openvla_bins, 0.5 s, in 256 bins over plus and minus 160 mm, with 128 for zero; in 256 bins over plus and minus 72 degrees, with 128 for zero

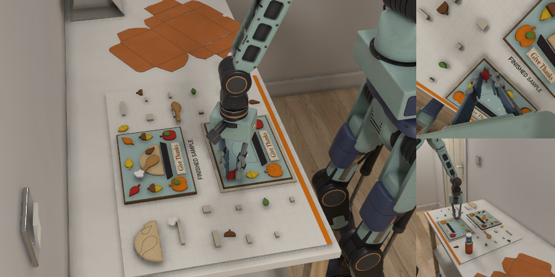R 59 77 1396, 1 75 66, -94 -21 26, 21. Base. Camera 1018, -1 -75 -66

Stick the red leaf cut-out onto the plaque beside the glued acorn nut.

128 129 129 128 128 128 67 128 128 128
